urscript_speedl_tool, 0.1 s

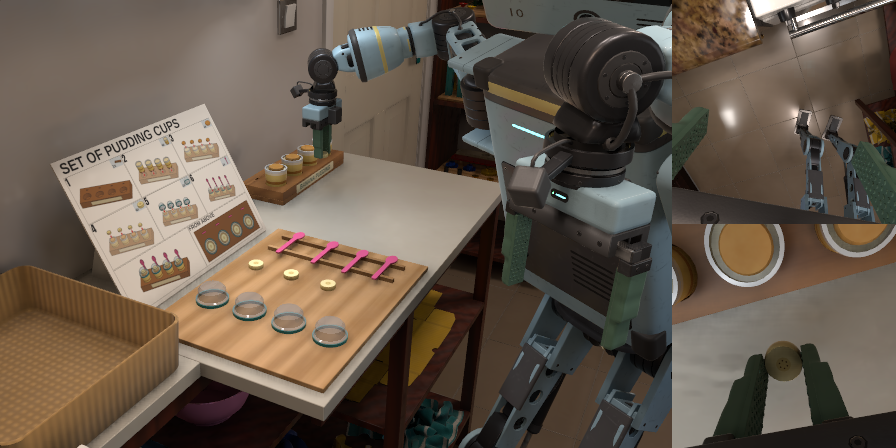R -20 595 1667, 1 100 1, 48 -1 88, 27. L 209 335 557, 0 100 0, -51 0 86, 110. Base. Camera 1560, 1 43 90, 100 -2 0

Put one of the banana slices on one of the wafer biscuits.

speedl(in_tool([0.113, 0.209, -0.009, 0.00, 0.00, 0.00]), a=5) # right
rq_move(194) # right
speedl(in_tool([0.000, 0.000, 0.000, 0.00, 0.00, 0.00]), a=5) # left
rq_move(0) # left
set_base([0.000, 0.000, 0.00])
